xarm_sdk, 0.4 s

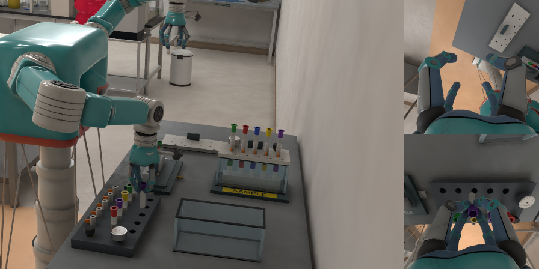R 347 -302 927, 0 0 -100, -76 -65 0, 10, tips 0 -10 123, 13 0 123, 0 13 123, -11 0 122. L 316 440 1168, -1 0 -100, 92 -39 -1, 71, tips 0 42 123, 42 0 123, 0 -42 123, -42 0 123. Base. Camera 551 -1518 1555, -5 93 -36, 99 8 8
right.set_servo_cartesian([346.7, -302.2, 926.8, 179.9, -0.1, -49.7])
right.set_gripper_position(68)
right.move_thumb(0.0, -10.4, 123.0)
right.move_index(13.2, 0.0, 123.2)
right.move_middle(0.0, 13.1, 123.2)
right.move_ring(-10.7, 0.0, 122.2)
left.set_servo_cartesian([316.2, 439.6, 1168.3, -179.5, 0.2, 67.2])
left.set_gripper_position(477)
left.move_thumb(0.0, 41.8, 122.7)
left.move_index(42.0, 0.0, 122.7)
left.move_middle(0.0, -42.3, 122.7)
left.move_ring(-41.7, 0.0, 122.9)
base.move(0.0, 0.0, 0.0)

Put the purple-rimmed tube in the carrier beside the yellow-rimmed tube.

right.set_servo_cartesian([340.2, -228.4, 978.3, 179.9, -0.1, -49.2])
right.set_gripper_position(0)
right.move_thumb(0.0, 2.4, 116.2)
right.move_index(-5.5, 0.0, 112.9)
right.move_middle(0.0, -6.5, 112.3)
right.move_ring(3.3, 0.0, 114.2)
left.set_servo_cartesian([316.4, 439.7, 1168.1, -179.5, 0.2, 67.2])
left.set_gripper_position(478)
left.move_thumb(0.0, 42.8, 122.7)
left.move_index(42.3, 0.0, 122.7)
left.move_middle(0.0, -42.4, 122.6)
left.move_ring(-42.3, 0.0, 122.9)
